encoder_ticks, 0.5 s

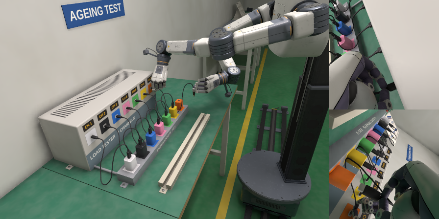R joints 66 2 -116 95 -29 -74 25, 528 144 146, 98 -14 -11, 15 99 0, 0, tips 17 37 107, 19 51 108, 7 45 63, -10 43 56, -22 42 50. L joints 76 8 -85 45 53 -90 119, 710 130 126, 6 -21 -98, -21 -96 19, 0, tips 17 -37 107, 19 -51 108, 7 -45 63, -10 -43 56, -22 -42 51. Torso joints 758. Base. Camera 484 1188 608, 16 -86 -49, -99 -14 -7
2796,2074,732,3129,1716,1203,2334,0,17,37,107,19,51,108,7,45,63,-10,43,56,-22,42,50,2917,2137,1079,2564,2649,1024,3407,0,17,-37,107,19,-51,108,7,-45,63,-10,-43,56,-22,-42,51,758,0,0,2048

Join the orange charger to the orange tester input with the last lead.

2797,2077,733,3123,1716,1212,2340,0,19,49,101,22,40,100,7,45,63,-10,44,55,-22,42,51,2924,2062,1084,2414,2649,1077,3324,0,20,-54,97,23,-35,96,7,-45,62,-10,-43,55,-21,-41,51,758,0,0,2049
